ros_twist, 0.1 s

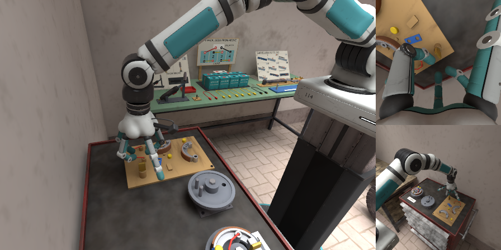R 729 -138 86, 6 -1 -100, 99 -9 6, 30, tips 0 -23 132, 113 -37 129, 14 19 133, -13 19 133, -113 -37 129. Base. Camera 811 324 476, -39 -76 -52, -90 43 5

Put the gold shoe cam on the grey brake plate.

twist: {linear: {x: -0.005, y: 0.003, z: -0.011}, angular: {x: 0.02, y: 0.15, z: 0.09}}
gripper: {position: 0.030}
thumb: {thumb_x: 0.000, thumb_y: 0.000, thumb_z: 0.000}
index: {index_x: 0.000, index_y: 0.000, index_z: 0.000}
middle: {middle_x: 0.000, middle_y: 0.000, middle_z: 0.000}
ring: {ring_x: 0.000, ring_y: 0.000, ring_z: 0.000}
little: {little_x: 0.000, little_y: 0.000, little_z: 0.000}
cmd_vel: {linear: {x: 0.000, y: 0.000}, angular: {z: 0.00}}
